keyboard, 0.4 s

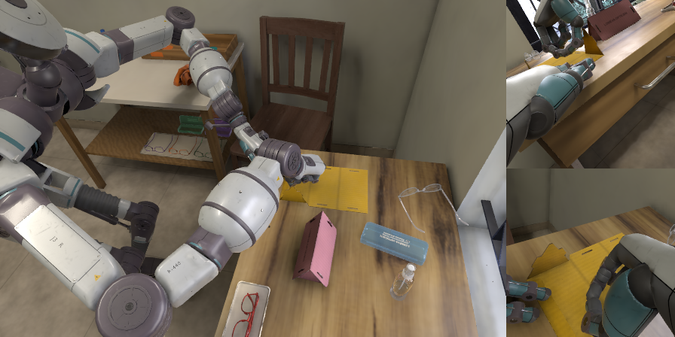R 73 772 677, -17 96 21, 93 9 35, 0, tips 24 49 133, 28 64 135, 9 56 79. L -69 840 806, 6 95 -31, -75 24 61, 36, tips 73 -128 91, 37 -177 119, 7 -192 123. Base. Camera 1548, -7 71 70, 100 10 0

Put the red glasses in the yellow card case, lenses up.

R> a6 r72 s12 L> f2 x15 middle 0 2 2
